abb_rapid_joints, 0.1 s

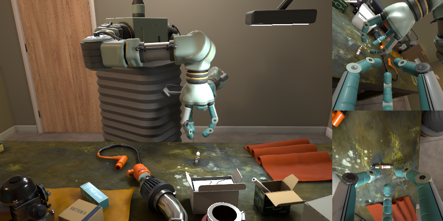R joints 82 54 -81 83 -132 113 91, 540 -391 945, 0 0 -100, 16 99 0, 37, tips 0 -26 147, 23 13 147, -23 13 147. L joints 44 -4 -54 84 -118 46 -56, 478 -289 995, 9 -98 -17, -12 -18 98, 29, tips 0 23 147, 20 -11 146, -20 -11 146. Torso joints 378. Camera 846 -996 1240, -53 78 -32, 83 55 -2
T_ROB_R: MoveAbsJ [82.3,54.0,-80.9,83.0,-132.0,112.8,90.6], vmax, fine, tool0;
T_ROB_R: g_MoveTo 36.8;
T_ROB_R: Set_thumb [0.0,-26.2,146.5];
T_ROB_R: Set_index [23.0,13.0,146.9];
T_ROB_R: Set_middle [-23.0,13.0,146.9];
T_ROB_L: MoveAbsJ [44.5,-3.6,-53.9,84.3,-117.5,46.1,-56.4], vmax, fine, tool0;
T_ROB_L: g_MoveTo 29.3;
T_ROB_L: Set_thumb [0.0,22.8,146.9];
T_ROB_L: Set_index [19.5,-11.4,146.3];
T_ROB_L: Set_middle [-19.5,-11.4,146.3];
Set_torso [378.3];

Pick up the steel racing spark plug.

T_ROB_R: MoveAbsJ [77.7,53.6,-79.5,82.0,-131.9,108.1,92.9], vmax, fine, tool0;
T_ROB_R: g_MoveTo 37.0;
T_ROB_R: Set_thumb [0.0,-26.9,146.0];
T_ROB_R: Set_index [22.6,13.4,147.0];
T_ROB_R: Set_middle [-22.6,13.4,147.0];
T_ROB_L: MoveAbsJ [44.5,-3.7,-53.8,84.3,-117.5,46.1,-56.4], vmax, fine, tool0;
T_ROB_L: g_MoveTo 29.7;
T_ROB_L: Set_index [19.8,-11.6,146.4];
T_ROB_L: Set_middle [-19.8,-11.6,146.4];
